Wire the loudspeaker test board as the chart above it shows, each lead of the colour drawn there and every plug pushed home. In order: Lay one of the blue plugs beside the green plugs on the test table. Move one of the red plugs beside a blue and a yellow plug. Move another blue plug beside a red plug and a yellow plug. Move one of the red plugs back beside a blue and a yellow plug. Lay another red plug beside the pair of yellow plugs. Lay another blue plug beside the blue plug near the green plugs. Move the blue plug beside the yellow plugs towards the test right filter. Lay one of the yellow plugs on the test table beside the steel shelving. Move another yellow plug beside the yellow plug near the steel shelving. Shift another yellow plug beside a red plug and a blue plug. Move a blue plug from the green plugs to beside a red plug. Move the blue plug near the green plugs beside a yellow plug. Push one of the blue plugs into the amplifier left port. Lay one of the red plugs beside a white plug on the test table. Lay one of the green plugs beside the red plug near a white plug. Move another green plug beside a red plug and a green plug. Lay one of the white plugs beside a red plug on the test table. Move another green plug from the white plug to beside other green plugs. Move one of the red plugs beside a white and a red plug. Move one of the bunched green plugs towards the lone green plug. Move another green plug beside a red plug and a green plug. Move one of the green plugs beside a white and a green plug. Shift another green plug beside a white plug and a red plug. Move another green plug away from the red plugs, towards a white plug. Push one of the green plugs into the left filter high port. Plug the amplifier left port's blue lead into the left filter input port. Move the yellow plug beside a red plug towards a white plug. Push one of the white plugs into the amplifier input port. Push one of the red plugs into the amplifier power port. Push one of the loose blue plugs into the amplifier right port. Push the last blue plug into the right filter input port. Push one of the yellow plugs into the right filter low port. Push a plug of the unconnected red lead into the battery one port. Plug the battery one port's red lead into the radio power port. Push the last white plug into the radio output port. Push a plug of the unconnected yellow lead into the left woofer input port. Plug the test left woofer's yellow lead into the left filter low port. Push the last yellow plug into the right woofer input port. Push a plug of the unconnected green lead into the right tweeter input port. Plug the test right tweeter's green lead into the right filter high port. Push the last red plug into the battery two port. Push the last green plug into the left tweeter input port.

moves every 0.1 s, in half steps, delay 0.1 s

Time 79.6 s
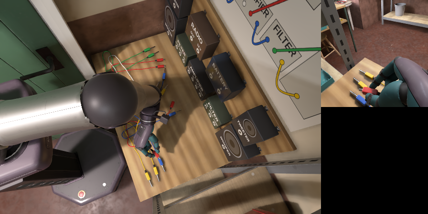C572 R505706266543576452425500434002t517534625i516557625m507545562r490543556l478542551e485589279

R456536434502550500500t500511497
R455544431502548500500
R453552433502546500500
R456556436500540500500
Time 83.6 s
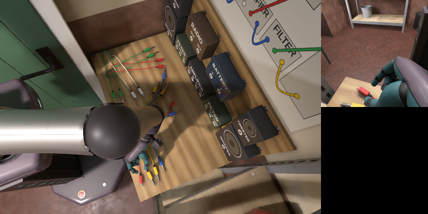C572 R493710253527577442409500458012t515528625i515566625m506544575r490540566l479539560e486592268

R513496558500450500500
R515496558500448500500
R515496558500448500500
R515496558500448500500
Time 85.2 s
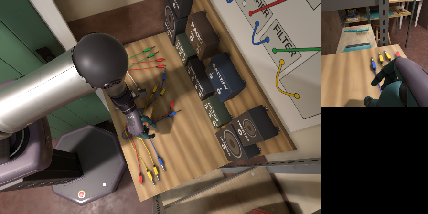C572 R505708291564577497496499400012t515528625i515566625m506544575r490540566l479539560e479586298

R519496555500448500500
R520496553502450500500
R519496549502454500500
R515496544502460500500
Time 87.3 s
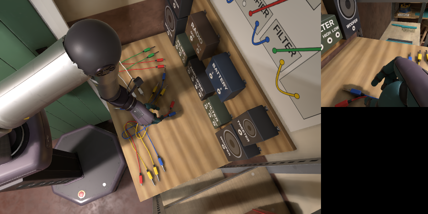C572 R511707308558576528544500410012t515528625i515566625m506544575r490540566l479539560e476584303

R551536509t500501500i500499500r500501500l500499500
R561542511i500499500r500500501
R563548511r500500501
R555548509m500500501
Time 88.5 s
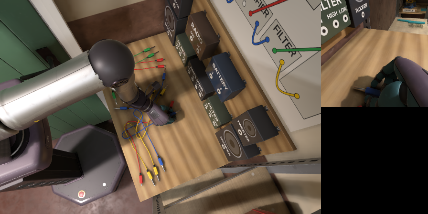C572 R526723312558576529544500410009t516530625i515564625m506543574r490540567l478539560e481599304

Rt498505500i500496500
Rt499505500
Rt498506500i500495500
Rt498507499i500495500
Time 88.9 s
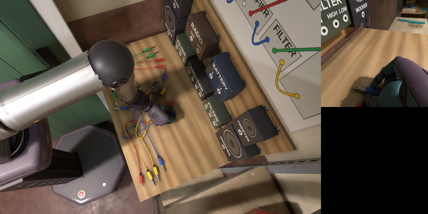C572 R526723312558576529544500410005t517533625i516561625m506544575r490540567l478539560e481600304

Rt498506499i500495500
Ri501496499r500500499
Rt500513496i502489496m500500498r500500498l501500498
Rt500520492i503482492m500500497r500500497
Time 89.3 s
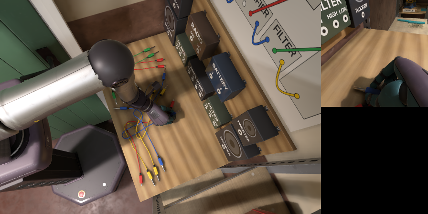C572 R526723312558576529544500410002t517534625i516559626m506544575r490540566l478539560e481600304

Rt501523491i504480491r500500497l501500497
R499498496t501523491i504479491m500500497r500500497
R498492498m500500497r500500497l501500498
R497480495m500500497r500500497l500500498
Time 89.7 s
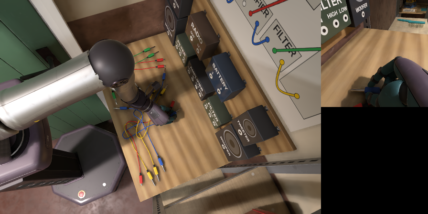C572 R526723312558576529544500410000t516536624i522558626m506544571r490540562l479539556e481600304

R495470497t502516495i496485494m500500497r500500497l500500498
R495466497500502500500t505510497i494490496m500500497l500500498
R495468497t507510497m500500497r500501497l500501498
Rt507511497i499490497m500500497l500501498
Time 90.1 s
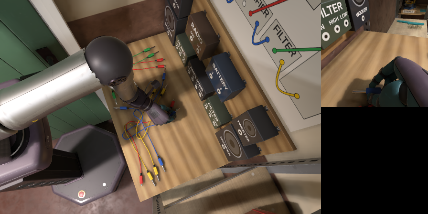C572 R525719311558576528544500410000t514536625i517559626m506544567r490540559l479540554e480596303

R498486498500500500500i501491497m500500497r500501498l500501498
R498494498
Rt500511497i502490497m500501498r500501499l500501499
hold
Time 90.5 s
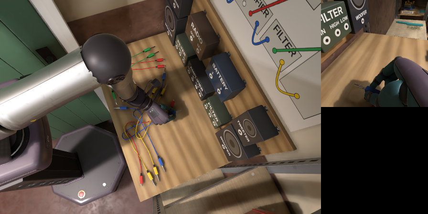C572 R525717311558577528544500410000t519536625i516559626m506544564r490541557l478541552e480594303

hold
Rt499510496i501489496r499501499
R498498500500498500500
R494496501500494500500
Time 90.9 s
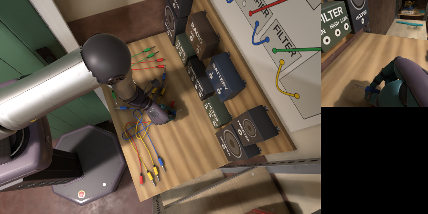C572 R525717311558577528544500410001t518536625i516559626m506545563r490542556l478542551e480594303

R487494503500486500500
R476488507500476500500
R469484510500464500500
R461480512500456500500
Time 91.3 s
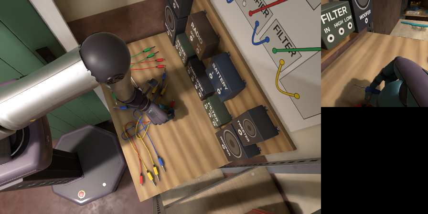C572 R523716312555577532551500414001t518536624i516559625m506545563r490542556l478542551e480593303

R457482511500450500500
R455484511502448500500
R455484509502448500500
R456486505502448500500t499512496i502489496r500501500
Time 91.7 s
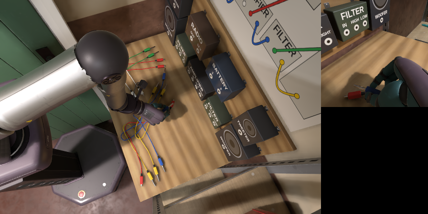C572 R516713315545577545571500430001t518536624i516559625m506545563r490542556l478542551e479589301

R456488503500448500500
R459490502500446500500
R461490500500446500500
R462490496500446500500t500511497
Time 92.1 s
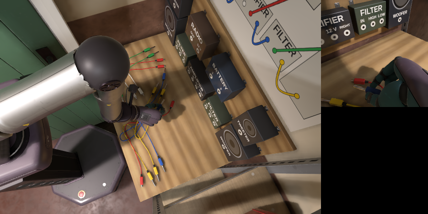C572 R510711316530577556588500453001t517536624i516559625m506545563r490543556l478542551e480588297

R464492497502448500500t501514496i502486496
R464494495502448500500t501516495i502484495
R466496495502448500500t501514495i502486495
R468496495500446500500t501515495i503484494
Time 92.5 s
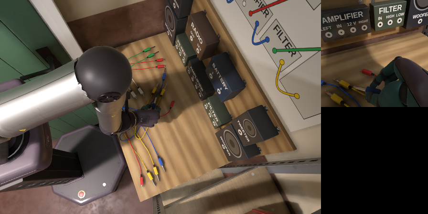C572 R503710316513577563598500479000t517537625i516559626m506545563r490543556l478542551e481587291

R469496494500446500500t501517494i503482493
R471496494500446500500t502520493i504480492
R471498494500448500500t501517494i503482493
R473498494500448500500t501515495i502484494
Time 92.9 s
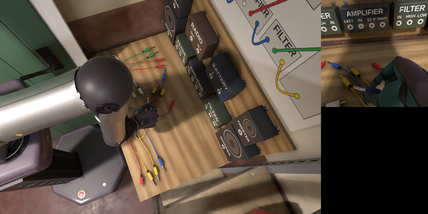C572 R498710316495577564600500508000t517537625i517559626m506545563r490543556l478542551e482586286

R473500494500448500500t501513496i500486495r500500499
R473500494500446500500t501510497i501489496
R475502495500446500500
R475504495500446502500
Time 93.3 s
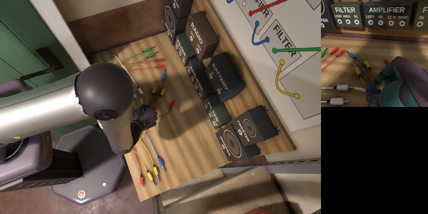C572 R493710315478577560594499535001t516536625i516559626m506545563r490543556l478542551e483586283

R475504495500448502500
R475504495500448500500
R473506494500448500500
R473506494502448500500
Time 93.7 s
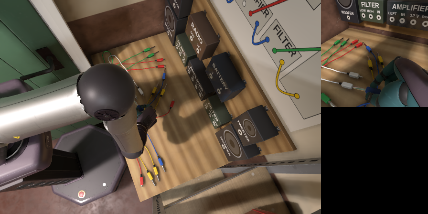C572 R489711314462577551580500560001t516536625i516559626m506545563r490543556l478542551e483587283

R473508492500446500500
R473508492500446500500
R473510492500446500500
R473510490500448502500
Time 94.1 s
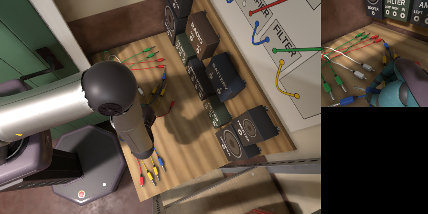C572 R485712313449577538559500580001t516536625i516559626m506545563r490543556l478542551e484590286

R473512490500448502500
R472512488500448500500
R472514488500448500500
R473516490500448500500
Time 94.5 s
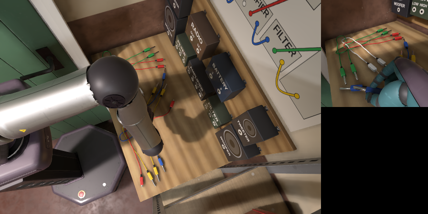C572 R480714311440577522535500594001t516536625i516559626m506545563r490543556l478542551e484593290

R473520490500448500500
R475522493500450500500
R475524493500456500500
R475528495500466500500
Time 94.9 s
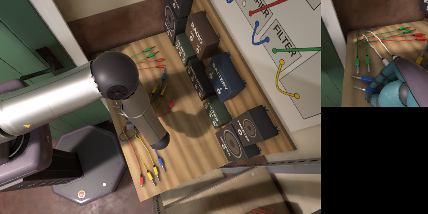C572 R476717309436577505508500600001t516536625i516559626m506545563r490543556l478542551e484598296

R476528495500478500500
R478526498
R484518499t501507498i501493498
R488510498t500502499i500498499
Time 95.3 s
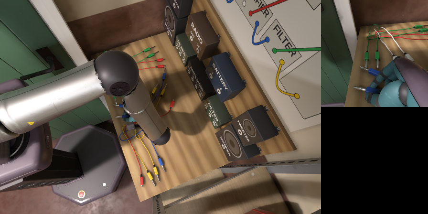C572 R473722308436577497496500600001t516536625i516559626m506545563r490543556l478542551e483602300

Rt500499500i500501500
Rt500497500i500503500
Rt500494500i499505500m500500501r500500501
Rt499490500i499508500m500500502r500499502l500499504
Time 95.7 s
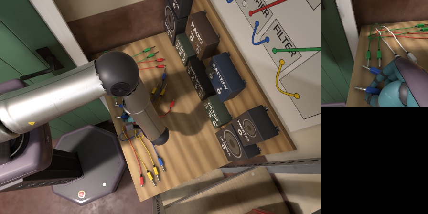C572 R472722308436577497495500600004t516534625i516561626m506545563r490543556l478542551e483603300

R498500500m500499507r500498506l500499503
Rt498493499i499506500m500499504r500499504l501498506
Ri500504500m500499507r500497504l501499504
Rm500500505r500498503l500500503
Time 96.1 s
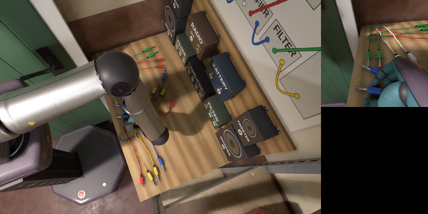C572 R472722308436577497495500600016t516525624i515568625m507544568r490541561l478540556e483603300

Rt499499500i500501500m500500506r500500505l500500503
R498492498t500508499i501492498m500500502r500501502l501500501
R500478498t501517497i502484496m500500497r500501499l501500498
R504456499t502522494i503479494m500500497r500500497
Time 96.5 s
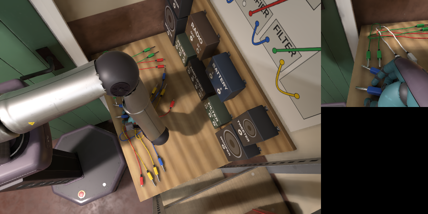C572 R472722308436577497495500600011t515528623i516565624m507543573r490540565l479540559e483603300

R510438500m500500497r500500497
R512434500t501508498i501492498m500500497r500500497l501500498
R513442499t500499501i499501501m500500497r500500497l501501498
R508462500t500495502i499505502m500500497l500501498
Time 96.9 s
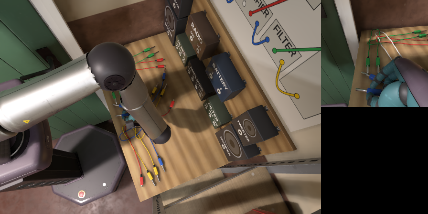C572 R473714308436577497495500600001t516535623i517558623m507543569r490540561l479540556e482597300

Rt500495501i499506501m500501498r500501499
Rt499493501i499507501m500500503r500500503l500499502
hold
hold
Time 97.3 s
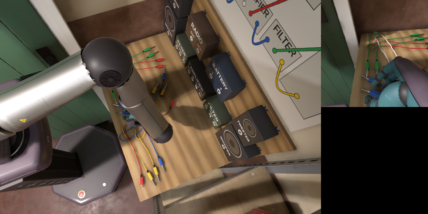C572 R474710308436577497495500600010t515529624i516565625m507544569r490540561l479540555e481593301

Rm499500502r500500502l500500502
Rm499500502r500500502l500500502
Rm500500502r500500502
R498498498500504500500m500500502r500500502l500500502
R498498498500510498500m500500502
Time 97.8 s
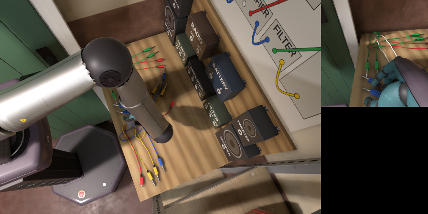C572 R474710308436577497495500600012t515527624i515566625m506543572r490540565l479540558e481593301

R499496496498520498500
R499494496499530496500
R497492493499540494500t500505499i500496499m500501500r500500499l501500499
R497492493498546491500t501500500i500501500m500501501r500500501l501499500
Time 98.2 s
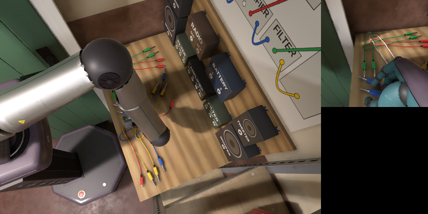C572 R474710308437577504506500600012t515527624i515566625m506543573r490540566l478540559e481592299

R495492493498550491500t500504499i500497499m500501500r500501500
R495492495498552491500t501507499i501493499m500500497r500501498l500500498
R495492493498552491500t501509498i501490498r500500497l500500497
R497492493498552491500t501507498m500500497r500500497l501500497
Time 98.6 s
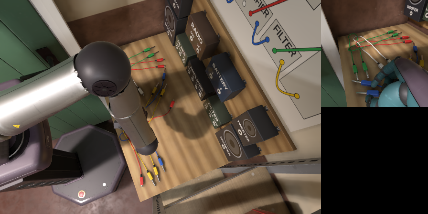C572 R474709308443580519532501595004t516533623i516561624m506544572r490541564l479539558e481587294

R495492493497552493500t499493502i499507502m500500502r500500502l500500502
R495490495497552493500m500499503r500500502l500500502
R495492495495552493500
R495490497493552493500m500500502r499500501l500500501
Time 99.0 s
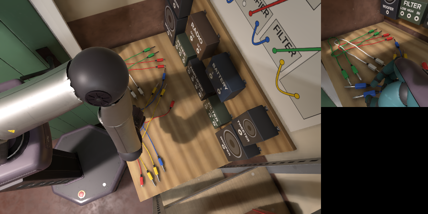C572 R474708308454583532557500582009t515530624i515565626m506543573r491540565l479539559e481583288

R495492497493552494500
R493492496493554494500
R493492496493554494500
R493492496493554494500
